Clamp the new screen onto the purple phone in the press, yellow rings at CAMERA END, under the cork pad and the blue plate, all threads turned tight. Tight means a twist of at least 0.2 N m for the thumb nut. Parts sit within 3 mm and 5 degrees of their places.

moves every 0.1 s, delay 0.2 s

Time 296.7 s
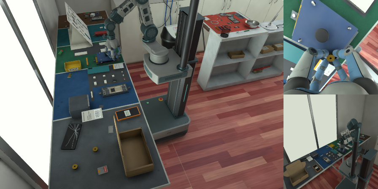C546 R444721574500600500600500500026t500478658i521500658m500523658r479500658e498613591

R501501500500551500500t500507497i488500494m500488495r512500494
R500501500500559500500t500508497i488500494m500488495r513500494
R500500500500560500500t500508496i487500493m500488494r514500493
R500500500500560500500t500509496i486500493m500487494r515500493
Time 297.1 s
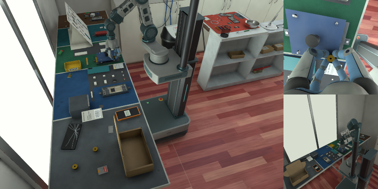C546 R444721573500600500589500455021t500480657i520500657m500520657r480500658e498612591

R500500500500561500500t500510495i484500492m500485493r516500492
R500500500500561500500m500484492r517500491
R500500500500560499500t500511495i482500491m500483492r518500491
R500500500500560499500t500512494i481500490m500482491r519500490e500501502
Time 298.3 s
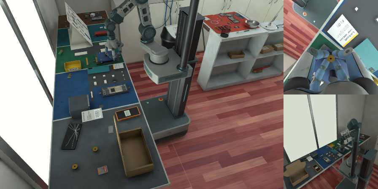C546 R443722574500600500400500492019t500481657i519500657m500519657r481500657e498612590

R500500499500561500500t500518490i472500483m500472483r528500483
R500500500500560500500t500519490i471500482m500471482r529500482e500500501
R500500500499560500500t500519489i470500481m500470481r530500481
R500500500499561500500t500520489i469500480m500469480r531500480
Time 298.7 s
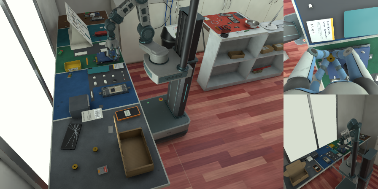C546 R443722574500600501430499571019t500481657i519500657m500519657r481500657e498611589

R500500500500561500500t500521488i468500479m500468479r532500479
R500500500500561500500i467500478m500467478
R500500500500561500500
R500500500500562500500
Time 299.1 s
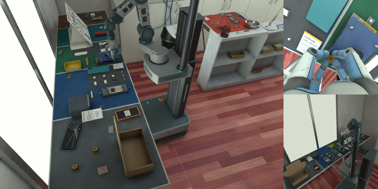C546 R443722574500600500508500600019t500481656i519500657m500519657r481500657e498611589

R500500500500558500500e500500500
R500500500500538500500t500521488r533500478
hold
hold
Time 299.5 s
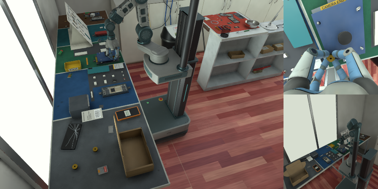C546 R443722573500600500580500561019t500481656i519500657m500519657r481500657e498611587

hold
Rt500511495i482500491m500482491r518500491
Rt500501500i500500499m500501500r500500499
Rt500498500i502500500m500502500r498500500
Rt500496500i504500500m500504500r496500500
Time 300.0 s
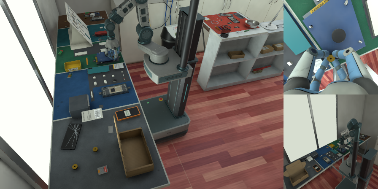C546 R443722573500600500586500550019t500481656i519500657m500519657r481500657e498611588

Rt500493500i507500500m500507500r493500500
Rt500492500i508500500m500508500r492500500
Rt500495500i508500500m500508500r495500500
Ri506500500m500504500
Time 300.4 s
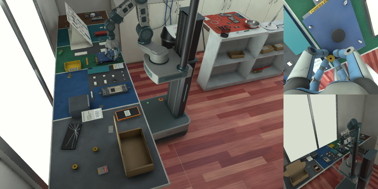C546 R443722574500600500587500550028t500476657i523500657m500523657r476500657e498611588

Rm500501500
Rt500501500i498500500m500496499r504500499
Rt500505498i490500497m500490496r509500496
Rt500509497i483500494m500484494r515500494
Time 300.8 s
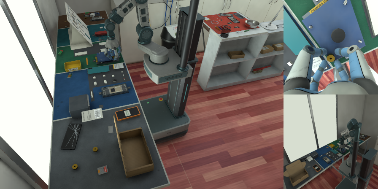C546 R443722574500600500587500549039t500472657i531500657m500530657r472500657e498611588

Ri485500494r513500494
R501498500500497500500t500494502i507500503m500508503r491500503
R501487499500481500500t500491503i511500504m500511504r488500504
R503475499500464500500t500491503i512500504m500513504r487500504
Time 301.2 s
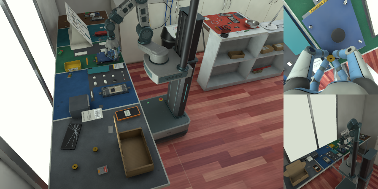C546 R444722574500600500587500549023t500478655i521500654m500520654r480500654e497611588

R504468499500455500500t500497501i505500502m500505502r495500502
R504468500500453500500i501500500m500501500r501500500
R503469500500452500500t500501500i498500500m500498500
R503469500500452500500r502500499
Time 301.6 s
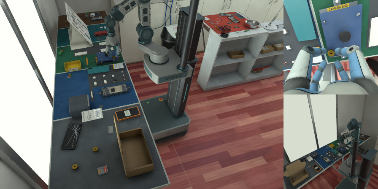C546 R445713573500600500559500581043t500469658i531500658m500531658r468500658e504610590

R504468499500453499500m500499500
R504469499501453499500
R503470499501455500500
R502474499500460500500
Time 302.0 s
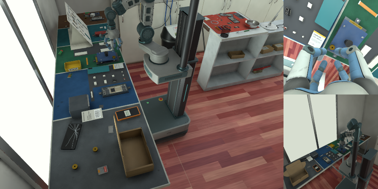C546 R446700573499600500494500600040t500470658i530500658m500530658r471500657e512611593

R502484500500475499500
hold
hold
hold
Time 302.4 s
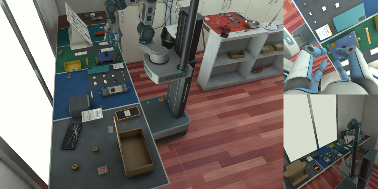C546 R447689573499600500444500583040t500470658i529500658m500530658r471500657e515611594

R500500500500500500500
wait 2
B497500504
B488500515
B475499532
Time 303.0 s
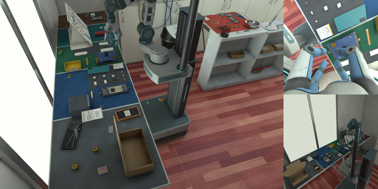C546 R447689573500600500443500582040t500470658i529500658m500530658r471500657e515611594

R502499500 B463498547
R502499499 B454498557
B449497562
B446497567
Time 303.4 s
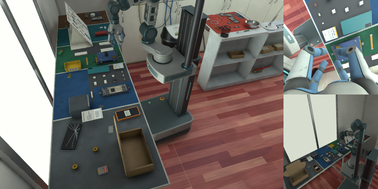C546 R456689567500600500436500576040t500470658i529500658m500530658r471500657e521611595

B447497566
B452497559
B460498550
B470499536
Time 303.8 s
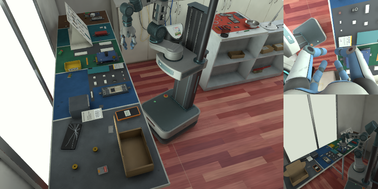C546 R478689559500600500422500562040t500470658i529500658m500530658r471500657e537611599

B482499521
R498501500 B495500509
R498501500 B507500507
B516500515
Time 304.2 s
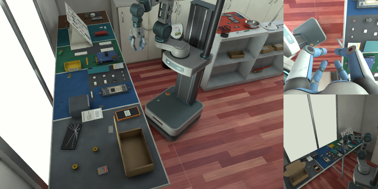C546 R492689556499600500415499552040t500470658i529500658m500530658r471500657e546611602

B524500526
R500500499 B532501536
B540502544
B547502550
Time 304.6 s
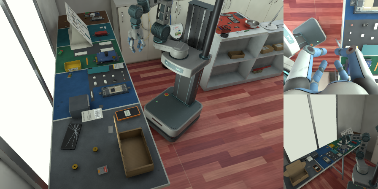C546 R489689549500600500413500550040t500470658i529500658m500530658r471500657e541611597

R500500498 B554503553
B559503559
B563504563
B566504565
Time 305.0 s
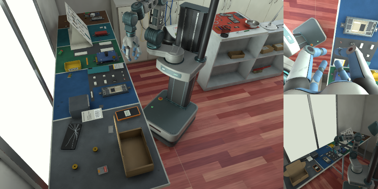C546 R481689521500600500407500537040t500470658i529500658m500530658r471500657e526611576

B568505567
B569505567
B569505567
B567504564
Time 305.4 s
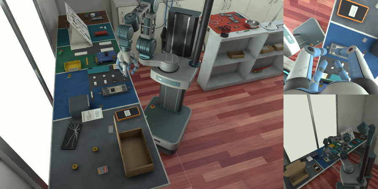C546 R477689480500600500402500517040t500470658i529500658m500530658r471500657e510611543

B565504562
B561504559
B556504555
B551503548
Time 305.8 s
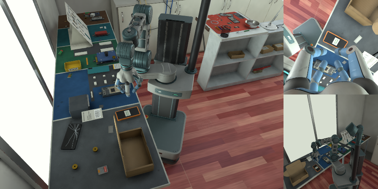C546 R481689438500600500400500497040t500470658i529500658m500530658r471500657e500611506

B544502540
B537502533
B529502527
B520501519
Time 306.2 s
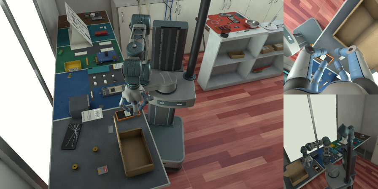C546 R490689406500600500402500482040t500470658i529500658m500530658r471500657e498611477

R499500501 B511501509
hold
hold
hold
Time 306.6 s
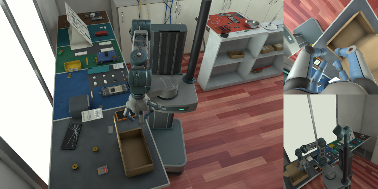C546 R494689394500600500403500476040t500470658i529500658m500530658r471500657e499611465

hold
R491486506 B500500500
R480473513
R468470523
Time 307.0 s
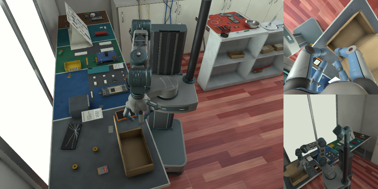C546 R494689394500600500403500476040t500470658i529500658m500530658r471500657e499611465

R460477531
R455488540
R453498545
R454503536
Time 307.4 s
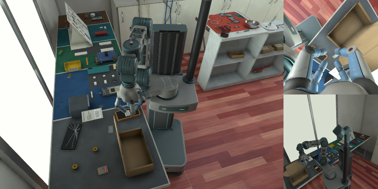C546 R482679403500600499403500476040t500470658i529500658m500530658r471500657e500612473

R457504520501496501500
R465504496501480501500
R473504478500463501500
R478504469500453501500
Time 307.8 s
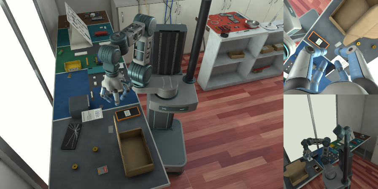C546 R464679418500600500403500474040t500470658i529500658m500530658r471500657e502611479

R480503467500452501500
R482503467500452500500
R483503467500452500500
R484504467499452501500
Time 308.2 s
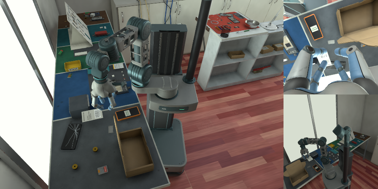C546 R453680407500600500435500424040t500470658i529500658m500530658r471500657e494611466

R485505467499452501500e481509472
R487510468500452501500
R488517471500452501500
R490523474499452500500
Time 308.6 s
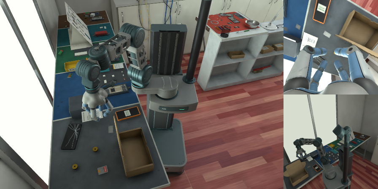C546 R446681393500600500498500400040t500470658i529500658m500530658r471500657e486613453

R492527477499452500500
R494530482499452500500
R496533485499452501500
R497534488499452501500
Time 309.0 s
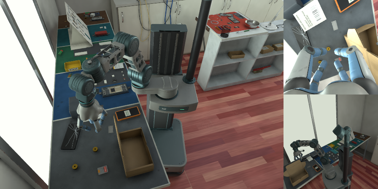C546 R442690382501600500562500422040t500470658i529500658m500530658r471500657e480618443

R497535490500452501500
R498536490500452500500e492515489
R498535491500453500500
R498532495499456500500
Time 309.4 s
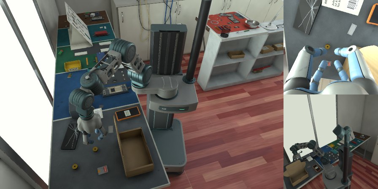C546 R440704377500600500598500480040t500470658i529500658m500530658r471500657e477622436

R499528497499462501500
R500517499499477501500
hold
hold
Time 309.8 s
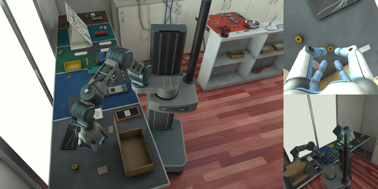C546 R439718374500600500591499541040t500470658i529500658m500530658r471500657e474628432

hold
R498506501
R496513502
R494517502
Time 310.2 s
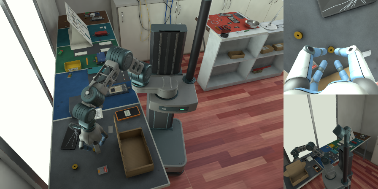C546 R439720374500600500588500548040t500470658i529500658m500530658r471500657e474628432

R495516501
R497514501
R499512501500500500500
R500508501
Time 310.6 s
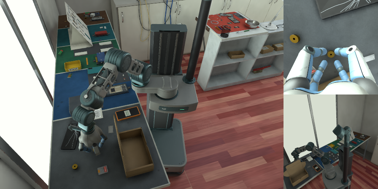C546 R437726375500600500588500548040t500470658i529500658m500530658r471500657e472630431

R500505500
hold
hold
R500500500
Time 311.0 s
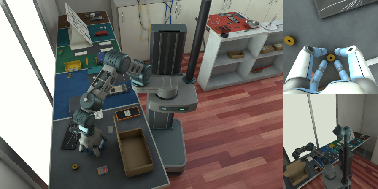C546 R437729375500600500588500548040t500470658i529500658m500530658r471500657e471632430

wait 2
Rt500506500i494500500m500494500r505500501
Rr505500501
Rt500506500i494500500m500494500r505500500
Rt500506500i494500500m500494500r506500500
Rt500506500i494500500m500494500r506500500
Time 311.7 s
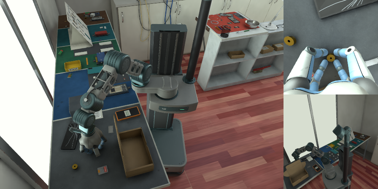C546 R437730375500600500588500548031t500475658i525500658m500525658r474500658e471632430

Rt500506500i494500500m500494500r506500500
Rt500501499i498500499m500499499r506500499
Rt500505497i491500496m500492496r507500496
Rt500513493i480500489m500481489r518500490
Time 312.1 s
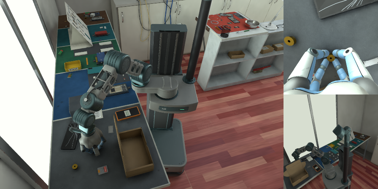C546 R437729375500600500588500547022t500480659i521500659m500521659r479500659e471632430

Rt500519489i471500482m500471483r527500483
Rt500520489i469500481m500470482r529500482
hold
hold
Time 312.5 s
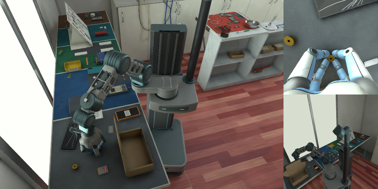C546 R437730375500600500588500548019t500482657i519500657m500520657r481500657e471632430

R500482500
R499463502500501500500
R497450513500505500500
R493449527500510500500e506482530
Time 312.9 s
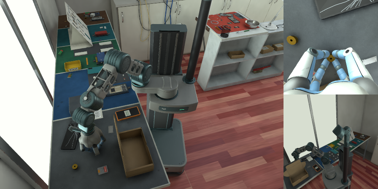C546 R437725375500600500588500547019t500482656i519500657m500519657r481500657e471631430

R489458543500514500500
R488471556500515499500
R488485564501514499500
R489494567501514499500
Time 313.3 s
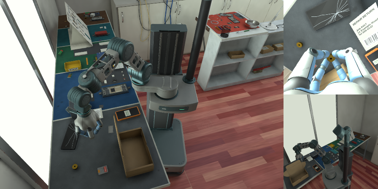C546 R434706388500600499594501534019t500482656i519500657m500519657r481500657e475623442

R490499568501515500500
R492501568500515500500
R493501568500514500500
R494501568501514500500
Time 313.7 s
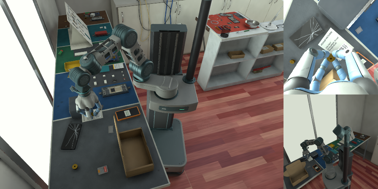C546 R430704416500600500599500513019t500482656i519500657m500519657r481500657e478617461

R495502568501514500500e513497538
R497502568501514499500
R498502569500515499500
R498504567500515500500
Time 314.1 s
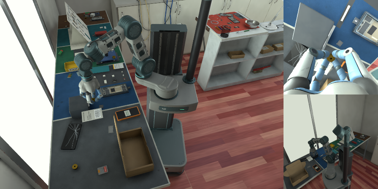C546 R427705444500600500600500493019t500482656i519500657m500519657r481500657e484614478

R500500499500500500500
hold
hold
hold
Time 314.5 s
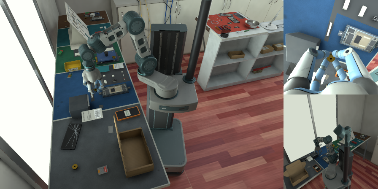C546 R427705457500600498599500484019t500482656i519500657m500519657r481500657e488613487

hold
R500500498
R499500499
R497499503500501500500
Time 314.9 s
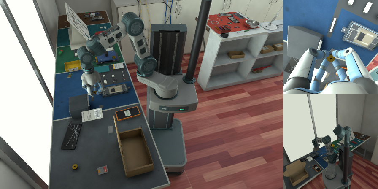C546 R427705455500600499599500484019t500482656i519500657m500519657r481500657e487613485

R492500507500503500500t500518491
R485500512500506500500
R480500518500508500500
R475500524500510500500
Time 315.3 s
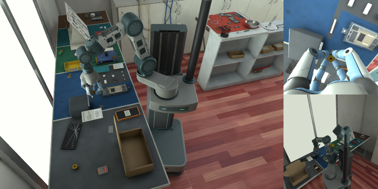C546 R425705457500600500598499482019t500482657i519500657m500519657r481500657e486613485

R472501530500512500500e483504501
R470501536500514501500e482504502
R469502542501516501500e481505504
R470502550501517501500e479507508
